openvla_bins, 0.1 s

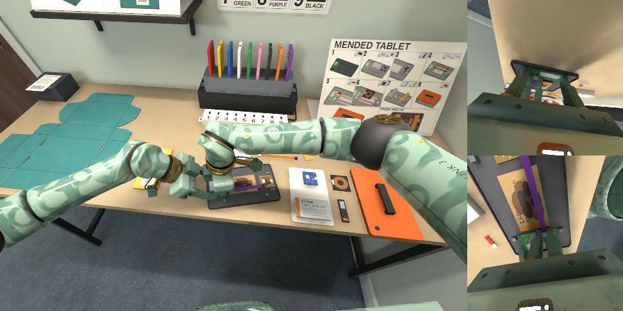R -31 99 581, -1 62 78, 15 78 -61, 10. L -68 87 587, 66 38 65, -15 -77 61, 64. Base. Head -4 52. Camera 536, 0 -62 -78

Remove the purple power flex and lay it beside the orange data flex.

128 127 127 128 128 128 0 128 128 128 128 128 128 148 128 128 128 128 128
